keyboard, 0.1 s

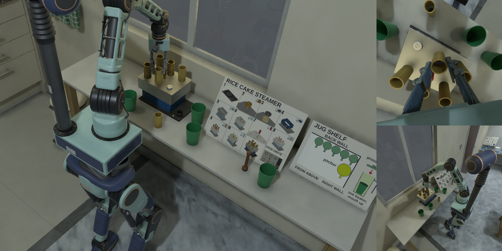R -76 1081 1527, 0 100 0, -99 0 -11, 37. Base. Camera 1308, 4 69 72, 100 -6 0

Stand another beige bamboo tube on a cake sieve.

> f2 x9
